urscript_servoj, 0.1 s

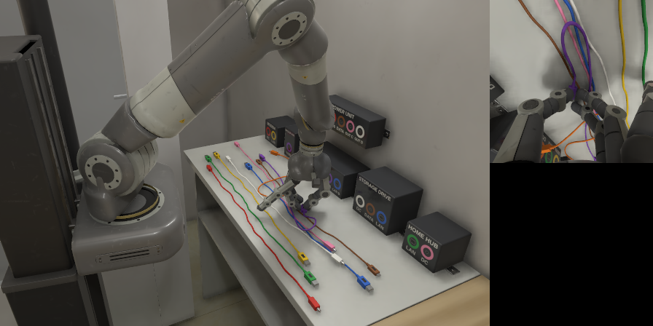R joints 25 43 49 118 -57 44 -123, 520 148 28, 2 9 -100, -97 26 0, 5, tips 0 -8 173, 30 124 157, 0 20 178, -30 11 178. Torso joints 703. Camera 123 -699 648, 22 85 -47, 97 -25 0
servoj([0.4405, 0.7426, 0.8512, 2.0582, -1.0014, 0.7597, -2.1507])
rq_move(247)
set_thumb([0.000, -0.008, 0.173])
set_index([0.030, 0.124, 0.157])
set_middle([0.000, 0.020, 0.178])
set_ring([-0.030, 0.011, 0.178])
set_torso([0.703])

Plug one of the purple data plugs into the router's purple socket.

servoj([0.4607, 0.7444, 0.8560, 2.0738, -0.9982, 0.7207, -2.1433])
rq_move(242)
set_thumb([0.000, -0.011, 0.174])
